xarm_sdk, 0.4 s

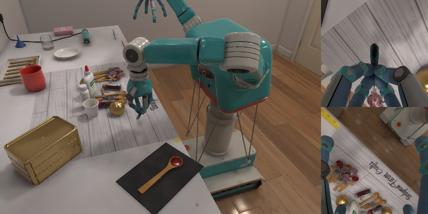R 351 -180 270, 0 0 -100, 0 100 0, 126, tips 0 -73 123, 72 0 123, 0 72 123, -72 0 123. L 515 275 89, 0 -1 -100, 98 21 0, 3, tips 0 8 124, 10 0 124, 0 -8 122, -8 0 121. Camera 656 960 599, -24 -78 -58, -95 30 0
right.set_servo_cartesian([351.4, -180.3, 269.9, 179.9, 0.1, -180.0])
right.set_gripper_position(850)
right.move_thumb(0.0, -72.6, 123.2)
right.move_index(72.4, 0.0, 123.3)
right.move_middle(0.0, 72.4, 123.3)
right.move_ring(-72.4, 0.0, 123.3)
left.set_servo_cartesian([515.2, 275.1, 88.8, 179.9, 0.3, 101.9])
left.set_gripper_position(17)
left.move_thumb(0.0, 8.1, 123.6)
left.move_index(9.6, 0.0, 123.7)
left.move_middle(0.0, -7.9, 121.5)
left.move_ring(-7.9, 0.0, 121.5)

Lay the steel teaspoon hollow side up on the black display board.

right.set_servo_cartesian([351.9, -180.3, 269.4, 179.9, 0.0, -180.0])
left.set_servo_cartesian([536.7, 387.0, 78.8, 180.0, 0.0, 81.8])
left.set_gripper_position(0)
left.move_thumb(0.0, 0.8, 119.6)
left.move_index(-2.3, 0.0, 117.6)
left.move_middle(0.0, -1.8, 118.4)
left.move_ring(-1.7, 0.0, 118.2)
